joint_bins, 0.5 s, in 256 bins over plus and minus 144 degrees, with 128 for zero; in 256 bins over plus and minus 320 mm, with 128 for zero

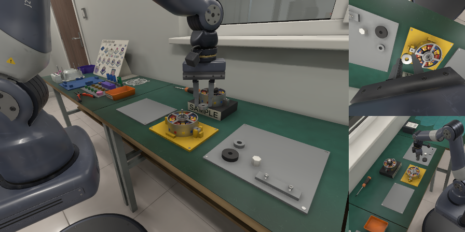R joints 10 32 89 0 59 -59, 493 -81 135, 0 -1 -100, -75 66 0, 28. Torso joints 428. Base. Camera 174 -464 343, 44 78 -45, 85 -52 -6

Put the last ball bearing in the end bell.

119 127 133 128 124 137 0 128 128 128 128
